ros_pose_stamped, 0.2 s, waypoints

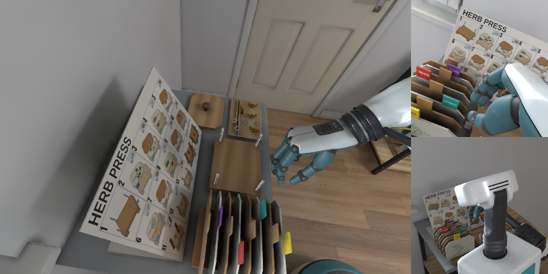R 534 -392 241, 22 28 -94, 96 -25 15, 14, tips 15 33 125, 23 61 125, 6 61 126, -10 40 66, -21 39 60. Base. Camera 746 -232 608, -11 -58 -80, -99 9 8
pose: {position: {x: 0.5341, y: -0.3921, z: 0.2405}, orientation: {x: -0.771, y: -0.612, z: -0.174, w: 0.042}}
gripper: {position: 0.0136}
thumb: {thumb_x: 0.0152, thumb_y: 0.0325, thumb_z: 0.1247}
index: {index_x: 0.0234, index_y: 0.0609, index_z: 0.1251}
middle: {middle_x: 0.0060, middle_y: 0.0613, middle_z: 0.1256}
ring: {ring_x: -0.0098, ring_y: 0.0403, ring_z: 0.0661}
little: {little_x: -0.0215, little_y: 0.0387, little_z: 0.0598}
base: {forward: 0.0000, left: 0.0000, turn_left: 0.000}

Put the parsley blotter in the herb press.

pose: {position: {x: 0.5342, y: -0.3923, z: 0.2397}, orientation: {x: -0.769, y: -0.615, z: -0.169, w: 0.039}}
gripper: {position: 0.0122}
thumb: {thumb_x: 0.0152, thumb_y: 0.0327, thumb_z: 0.1246}
index: {index_x: 0.0239, index_y: 0.0604, index_z: 0.1256}
middle: {middle_x: 0.0060, middle_y: 0.0612, middle_z: 0.1257}
ring: {ring_x: -0.0098, ring_y: 0.0405, ring_z: 0.0661}
little: {little_x: -0.0213, little_y: 0.0387, little_z: 0.0598}
base: {forward: 0.0003, left: 0.0007, turn_left: 0.000}
